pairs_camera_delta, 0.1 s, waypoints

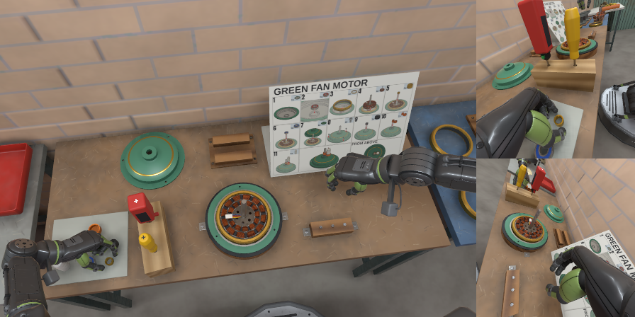R 265 76 898, 1 46 89, -88 -41 23, 24, tips 15 27 125, 24 67 125, 6 66 126, -10 40 66, -21 39 59. L -363 282 976, 33 63 70, -63 70 -34, 19, tips 15 -23 124, 15 -71 125, 7 -44 74, -10 -40 66, -21 -39 59. Base. Camera 1799, 0 -46 -89

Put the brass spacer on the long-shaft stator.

R: position x=+0 y=-1 z=+0 grip=+1 thumb thumb_x=+0 thumb_y=+0 thumb_z=+0 index index_x=+0 index_y=+0 index_z=+0 middle middle_x=+0 middle_y=+0 middle_z=+0 ring ring_x=+0 ring_y=+0 ring_z=-1 little little_x=+0 little_y=+1 little_z=-1 | L: position x=+0 y=+2 z=+4 rotation rx=+0.0 ry=-0.1 rz=+0.1 grip=+1 thumb thumb_x=+0 thumb_y=+0 thumb_z=+0 index index_x=+0 index_y=+0 index_z=+0 middle middle_x=+0 middle_y=+0 middle_z=-1 ring ring_x=+0 ring_y=+0 ring_z=+0 little little_x=+0 little_y=+0 little_z=-1 | base forward=+0 left=+0 turn_left=+0.0
